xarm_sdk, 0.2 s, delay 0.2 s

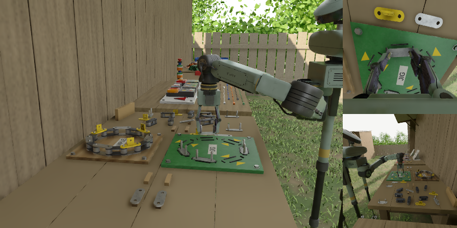R 639 101 64, 0 0 -100, -99 -12 0, 57. Base. Camera 641 1258 412, 12 -96 -25, -99 -12 0
arm.set_servo_cartesian([638.5, 101.0, 64.4, 179.8, -0.2, -83.4])
arm.set_gripper_position(405)
base.move(0.0, 0.0, 0.0)

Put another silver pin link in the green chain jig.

arm.set_servo_cartesian([638.8, 99.4, 58.7, 179.9, -0.1, -83.3])
arm.set_gripper_position(337)
base.move(-0.2, 0.2, 0.0)
